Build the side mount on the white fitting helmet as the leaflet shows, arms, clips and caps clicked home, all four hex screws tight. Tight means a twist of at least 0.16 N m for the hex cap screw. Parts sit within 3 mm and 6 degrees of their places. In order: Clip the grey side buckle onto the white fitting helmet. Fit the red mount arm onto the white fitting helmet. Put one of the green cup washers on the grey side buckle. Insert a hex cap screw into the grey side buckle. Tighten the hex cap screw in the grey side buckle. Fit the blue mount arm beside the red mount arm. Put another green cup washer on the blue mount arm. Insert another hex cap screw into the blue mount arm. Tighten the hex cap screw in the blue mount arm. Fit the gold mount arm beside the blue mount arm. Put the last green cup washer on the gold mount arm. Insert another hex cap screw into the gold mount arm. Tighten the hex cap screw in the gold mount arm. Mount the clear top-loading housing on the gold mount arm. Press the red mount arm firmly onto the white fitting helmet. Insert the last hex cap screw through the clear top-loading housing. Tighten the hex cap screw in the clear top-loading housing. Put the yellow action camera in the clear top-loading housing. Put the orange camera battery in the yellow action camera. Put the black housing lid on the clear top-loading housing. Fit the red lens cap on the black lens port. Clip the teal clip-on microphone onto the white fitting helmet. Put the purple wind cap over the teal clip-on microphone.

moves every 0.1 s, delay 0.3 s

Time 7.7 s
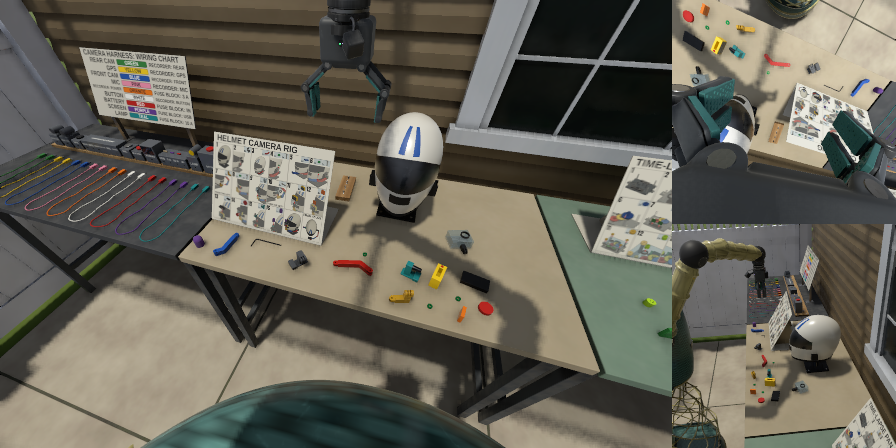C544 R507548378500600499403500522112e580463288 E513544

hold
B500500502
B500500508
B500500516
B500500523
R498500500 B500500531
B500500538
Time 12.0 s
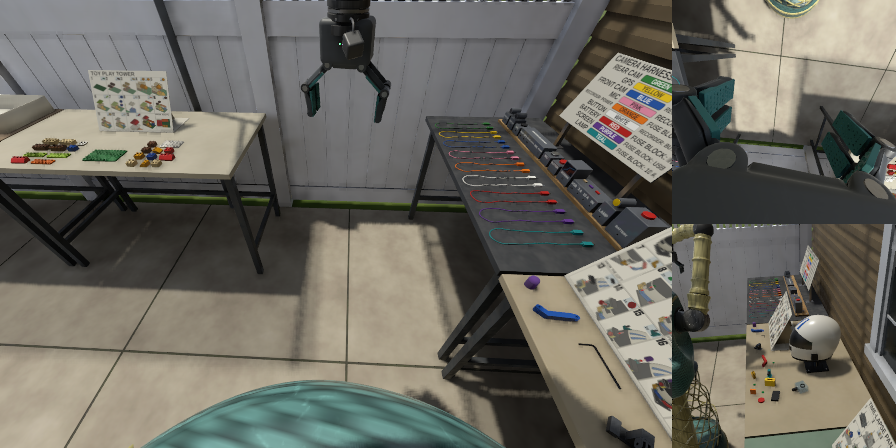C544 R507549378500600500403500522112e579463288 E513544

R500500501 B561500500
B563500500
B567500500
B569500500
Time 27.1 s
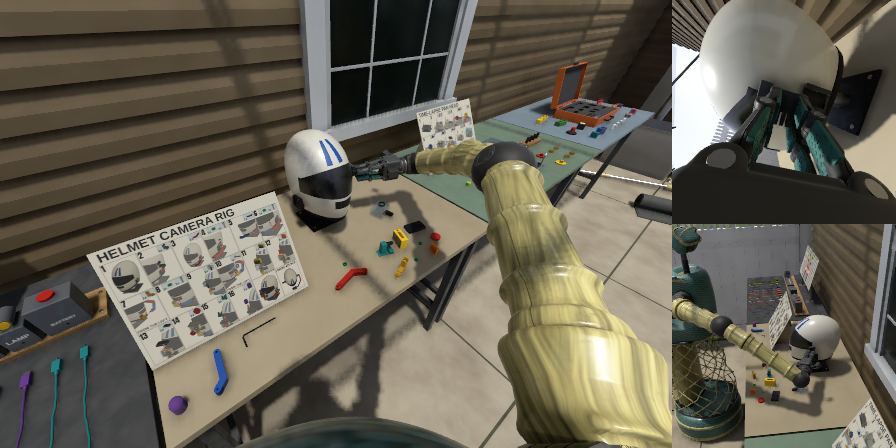C540 R524619470403503476502600503017e586566375 E485540

hold
hold
hold
R500499499
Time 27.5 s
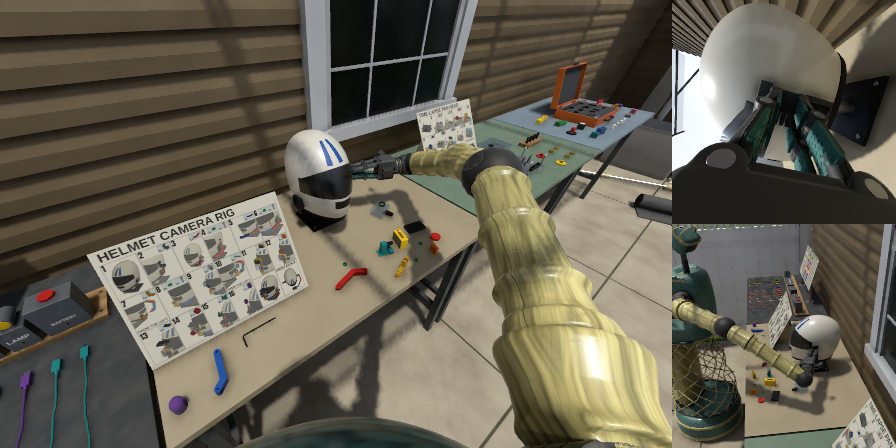C540 R521619471403500476500600500017e583569376 E485540

hold
R499499499
hold
hold
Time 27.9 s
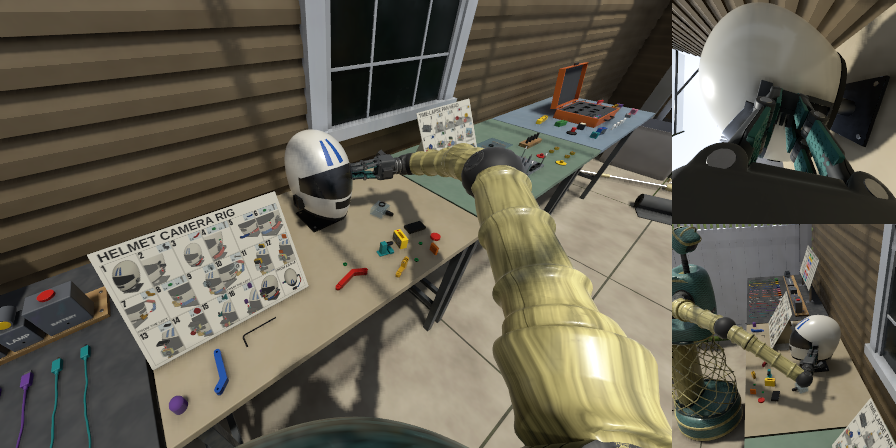C540 R521619471403500476500600501017e584568376 E485540

hold
R500500499
R500501499
R500502499499501500500
R500503499
R500504498
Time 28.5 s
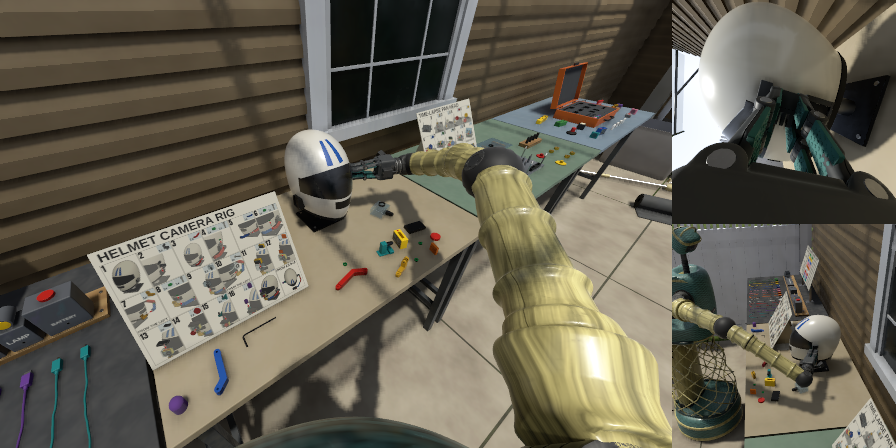C540 R521619471403500476500600501017e584568376 E485540

R500504498
R500504499
R500504500
R499505499
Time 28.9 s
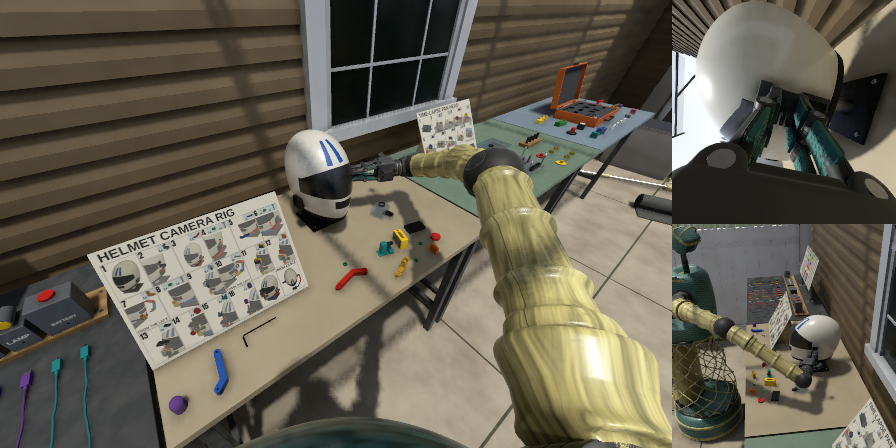C540 R521621471403500477500600500017e584568376 E485540

R499500500500500500500
R499499500500500499500
hold
hold
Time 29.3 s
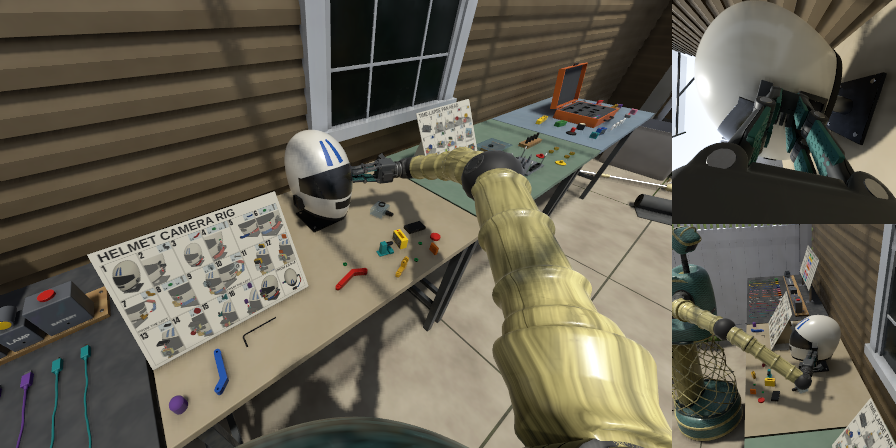C540 R521622471403499477499600500017e584570376 E485540

hold
hold
R499501498500500499500
hold
R498502498
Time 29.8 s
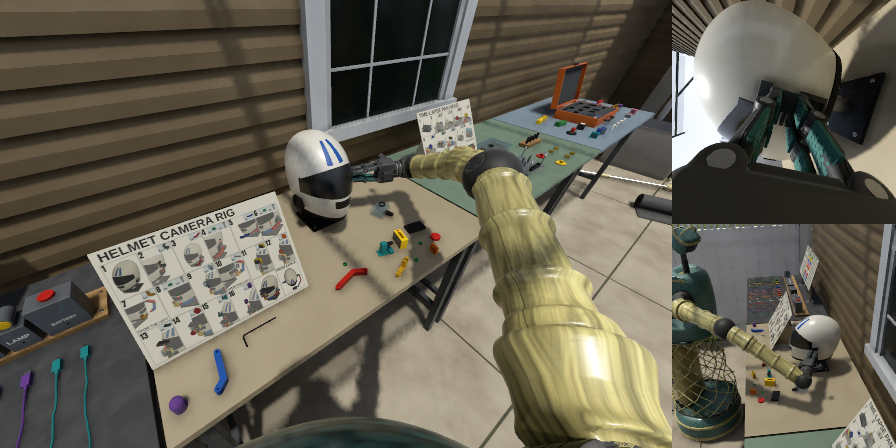C540 R521621471403500477500600500017e584569376 E485540

hold
R498501499
hold
hold
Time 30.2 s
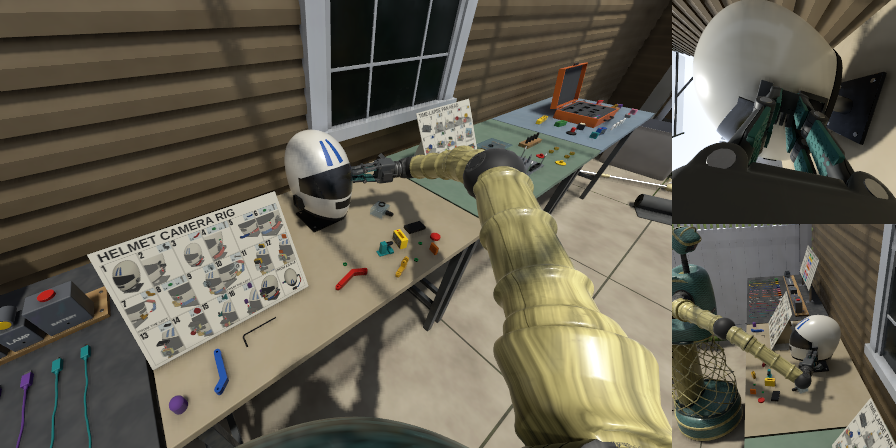C540 R521622470403499477500600500017e584569376 E485540

R500502500
R501502501
R502501502
R502501502
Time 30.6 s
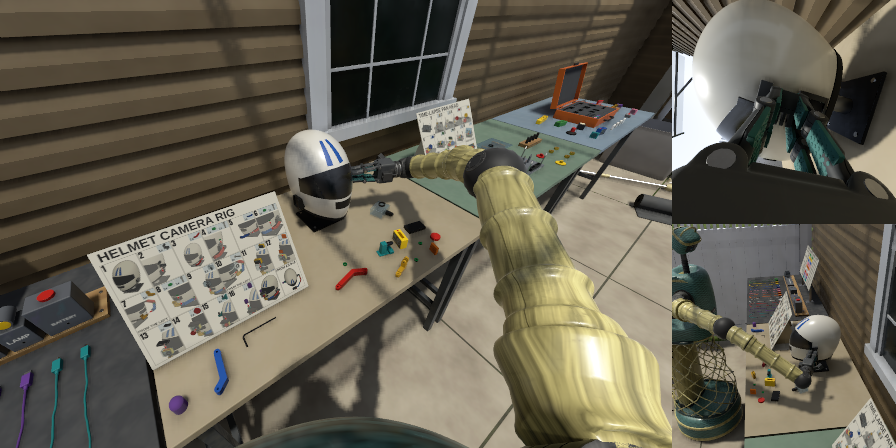C540 R520621470403500477500600500017e585569376 E485540

R502502501
R501501501
R501501501
hold
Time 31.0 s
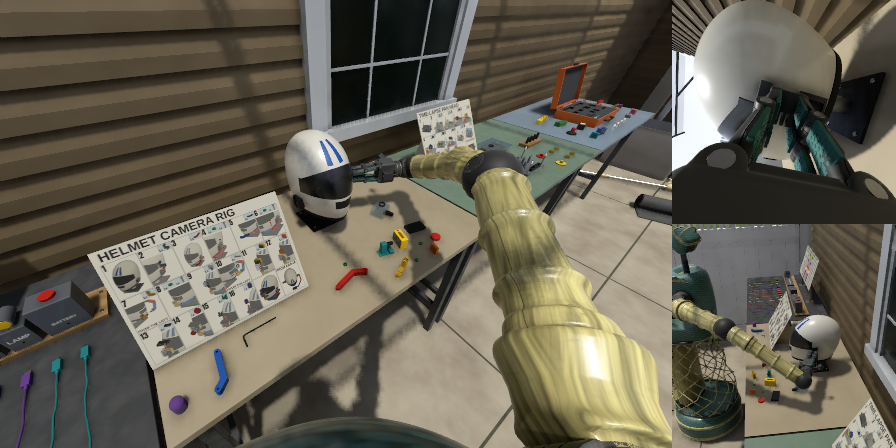C540 R521622471403499477500600500017e584570376 E485540

R500499500500500500500
hold
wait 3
R501499500
hold
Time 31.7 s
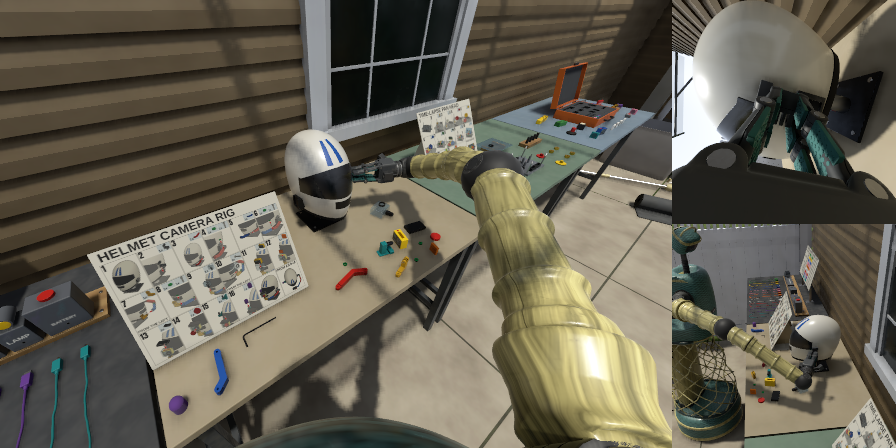C540 R522622471403500477500600499017e584570376 E485540

hold
R500502500
R500506500
R500511500
R500514500
R500515500
R500513499
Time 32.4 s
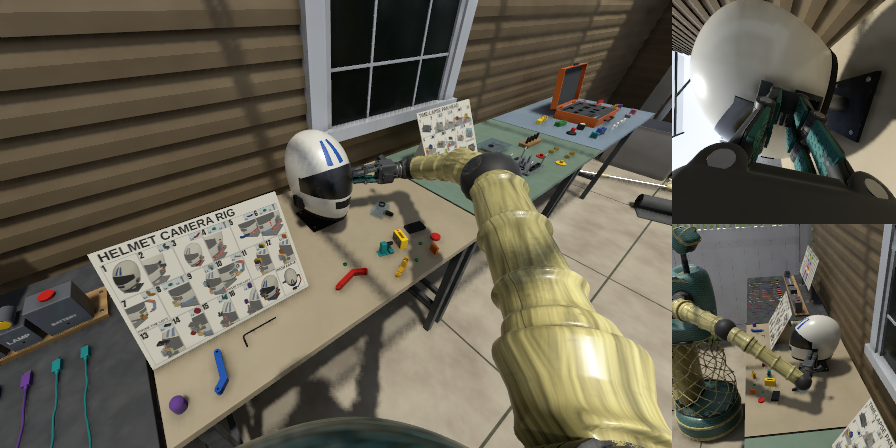C540 R522624471403500477500600500017e584571376 E485540

R500511500
R500509500500500499500
R500508500501500498500
R500510500501500497500
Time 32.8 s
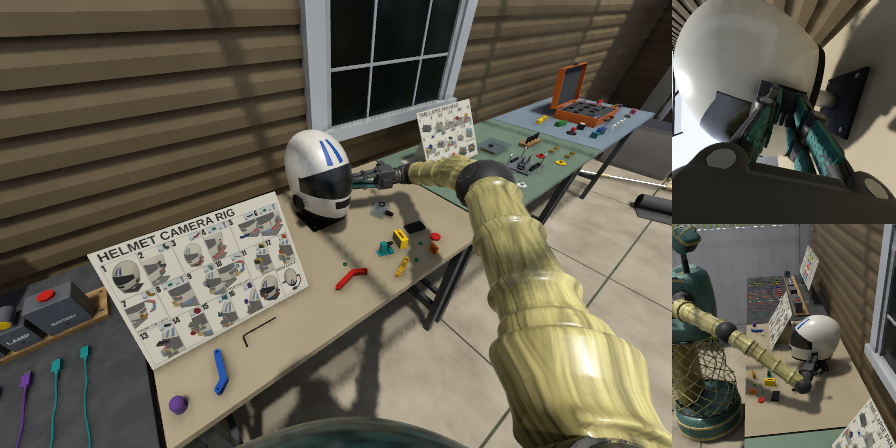C540 R522630471403500477500600500017e582576377 E485540

R500512500501500496500
R500513500
hold
R500511500
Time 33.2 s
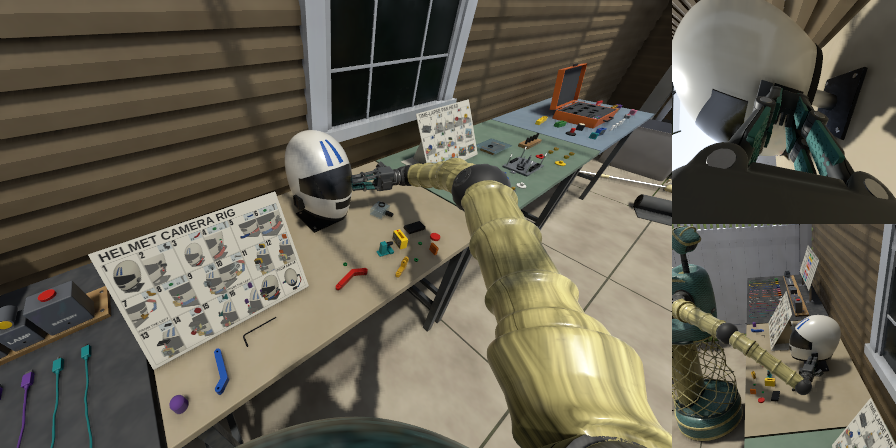C540 R522631472403500477500600501017e581578378 E485540

R500505500500500498500
R500499500499500500500
R500498500
R500497500499500500500
hold
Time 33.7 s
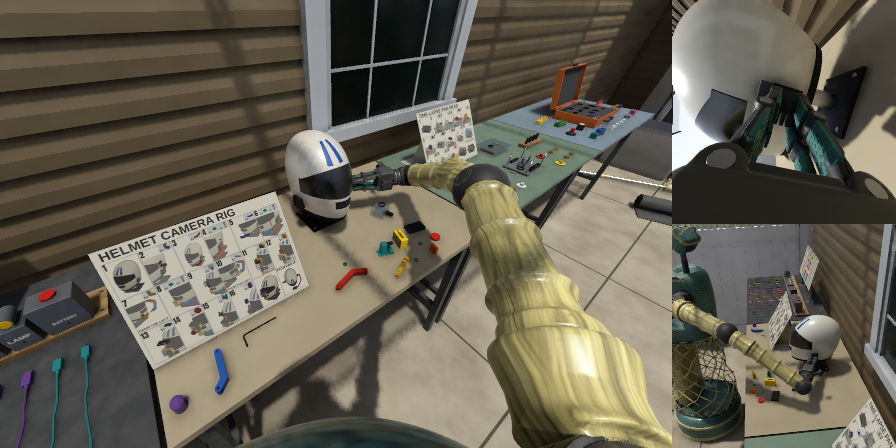C540 R522631471403501477500600501017e581578377 E485540

hold
R500499500
R500500500499500500517
hold
hold
